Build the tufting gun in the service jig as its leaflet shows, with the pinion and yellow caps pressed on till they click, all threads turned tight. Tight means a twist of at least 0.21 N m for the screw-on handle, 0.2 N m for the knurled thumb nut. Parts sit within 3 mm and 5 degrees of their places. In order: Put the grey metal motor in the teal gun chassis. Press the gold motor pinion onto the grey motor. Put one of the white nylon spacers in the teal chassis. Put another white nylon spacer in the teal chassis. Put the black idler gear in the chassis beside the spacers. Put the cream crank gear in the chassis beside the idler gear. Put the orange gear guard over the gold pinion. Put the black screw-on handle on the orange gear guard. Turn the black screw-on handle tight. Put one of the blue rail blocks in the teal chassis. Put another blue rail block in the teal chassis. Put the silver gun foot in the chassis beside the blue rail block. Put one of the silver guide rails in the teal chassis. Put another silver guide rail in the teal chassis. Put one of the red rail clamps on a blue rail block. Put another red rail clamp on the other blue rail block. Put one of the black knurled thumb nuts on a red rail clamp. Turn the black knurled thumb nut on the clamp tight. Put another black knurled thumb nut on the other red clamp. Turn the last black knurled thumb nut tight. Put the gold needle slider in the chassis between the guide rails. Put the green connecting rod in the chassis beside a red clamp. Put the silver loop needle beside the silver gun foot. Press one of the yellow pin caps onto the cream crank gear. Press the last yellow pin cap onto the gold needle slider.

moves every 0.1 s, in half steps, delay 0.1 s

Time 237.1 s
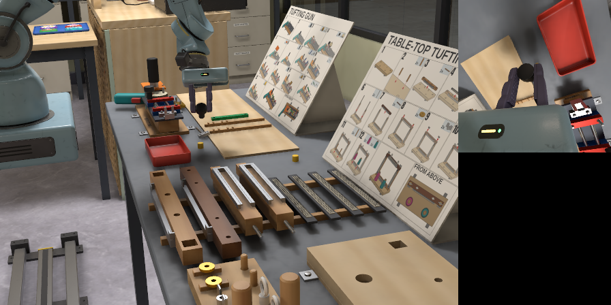C520 R480596591498583445400501504025e454478602

R420472586456558518500e484546601
R420472586459558521500e491552586
R422472587461556524500
R428480583468552527500
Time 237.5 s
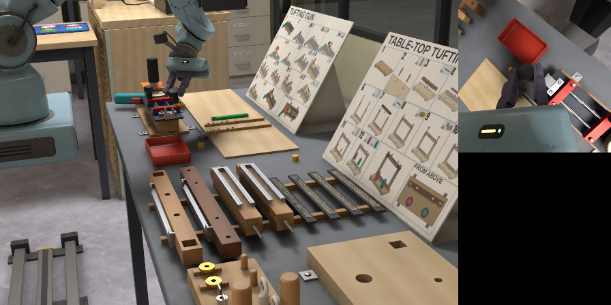C520 R463589608464560428411501545025e450487622

R446504563477540523500
R468524539487526516500
R485528517496514508500
R495520506
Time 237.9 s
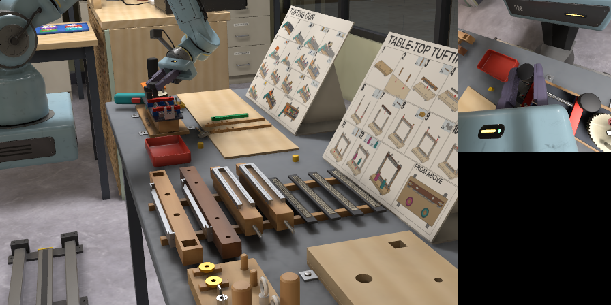C520 R452589622437539433427501569025e453498629

R498510501
R500504500500500500500
hold
hold
